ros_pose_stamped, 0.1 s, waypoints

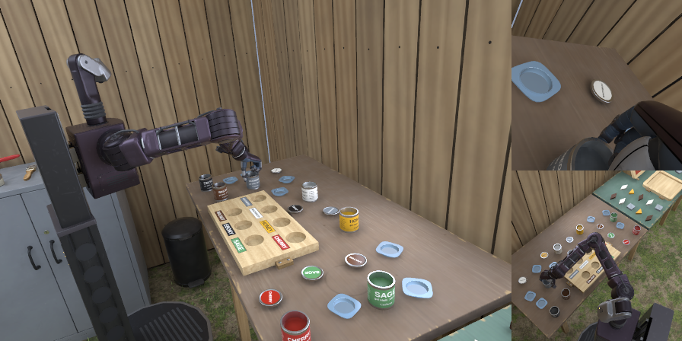R 529 -135 870, 0 0 -100, 99 15 0, 36, tips 13 6 105, 13 71 105, 5 37 62, -8 33 56, -18 33 50. Base. Camera -158 -1182 1374, 52 77 -36, 79 -59 -12
pose: {position: {x: 0.5285, y: -0.1347, z: 0.8700}, orientation: {x: -0.654, y: -0.757, z: -0.001, w: 0.001}}
gripper: {position: 0.0359}
thumb: {thumb_x: 0.0128, thumb_y: 0.0056, thumb_z: 0.1047}
index: {index_x: 0.0129, index_y: 0.0711, index_z: 0.1053}
middle: {middle_x: 0.0050, middle_y: 0.0370, middle_z: 0.0622}
ring: {ring_x: -0.0084, ring_y: 0.0333, ring_z: 0.0556}
little: {little_x: -0.0181, little_y: 0.0329, little_z: 0.0502}
base: {forward: 0.0000, left: 0.0000, turn_left: 0.000}

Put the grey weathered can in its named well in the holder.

pose: {position: {x: 0.5287, y: -0.1343, z: 0.8700}, orientation: {x: -0.654, y: -0.756, z: -0.002, w: 0.000}}
gripper: {position: 0.0198}
thumb: {thumb_x: 0.0128, thumb_y: 0.0129, thumb_z: 0.1047}
index: {index_x: 0.0126, index_y: 0.0615, index_z: 0.1053}
ring: {ring_x: -0.0084, ring_y: 0.0343, ring_z: 0.0536}
little: {little_x: -0.0181, little_y: 0.0329, little_z: 0.0492}
base: {forward: 0.0000, left: 0.0006, turn_left: 0.001}
